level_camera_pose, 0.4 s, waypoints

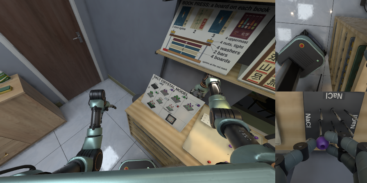R 497 633 493, 3 100 9, -79 -3 61, 12, tips 0 -15 145, 12 13 146, -12 14 147. L -232 653 333, 0 100 0, 65 0 76, 126, tips 0 75 145, 12 -74 147, -12 -74 147. Base. Camera 1540, 0 76 65, 100 0 0
R624658373503600509421497561012t500500500i500500500m500500500 L442663333500600500565500576126t500500500i500500500m500500500 B500500500

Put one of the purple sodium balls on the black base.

R625660373503600508421497561000t500504499i500498499m500495498 B500501500
